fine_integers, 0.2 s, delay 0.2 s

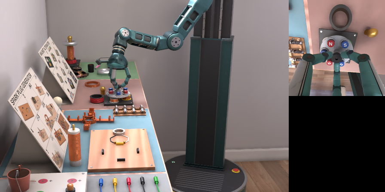R 413 -381 883, -1 0 -100, -100 4 1, 27, tips 0 -22 150, 18 10 150, -20 12 151. Base. Camera 2236 277 1470, -91 -26 -31, -28 96 1
41258,-38070,88287,21669,-22642,-18,2705,0,-2162,15049,1800,1039,15026,-1997,1153,15070,0,0,0

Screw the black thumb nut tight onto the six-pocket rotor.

41273,-38166,88252,29357,-11093,20,1244,0,-2070,15021,1533,858,14932,-1608,938,14979,2,-1,-1
